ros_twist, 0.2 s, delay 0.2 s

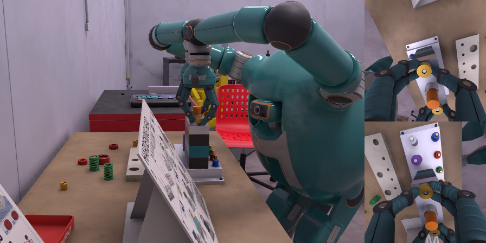R 363 -67 187, -1 -1 -100, -89 46 0, 18, tips 0 -18 144, 12 16 146, -12 17 145. L 401 37 185, -1 0 -100, 78 -63 -1, 18, tips 0 18 145, 12 -17 146, -12 -17 146. Base. Camera 876 960 414, -41 -89 -22, -91 41 1

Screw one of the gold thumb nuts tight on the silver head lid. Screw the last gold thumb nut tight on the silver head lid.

right_twist: {linear: {x: 0.002, y: -0.001, z: 0.000}, angular: {x: -0.02, y: 0.00, z: -0.76}}
right_gripper: {position: 0.020}
right_thumb: {thumb_x: 0.000, thumb_y: -0.054, thumb_z: 0.018}
right_index: {index_x: 0.000, index_y: 0.039, index_z: 0.011}
right_middle: {middle_x: 0.000, middle_y: 0.041, middle_z: 0.011}
left_twist: {linear: {x: -0.002, y: 0.003, z: -0.001}, angular: {x: 0.00, y: 0.01, z: -0.75}}
left_gripper: {position: 0.020}
left_thumb: {thumb_x: 0.000, thumb_y: 0.047, thumb_z: 0.013}
left_index: {index_x: 0.000, index_y: -0.036, index_z: 0.009}
left_middle: {middle_x: 0.000, middle_y: -0.036, middle_z: 0.009}
cmd_vel: {linear: {x: 0.000, y: 0.000}, angular: {z: 0.00}}
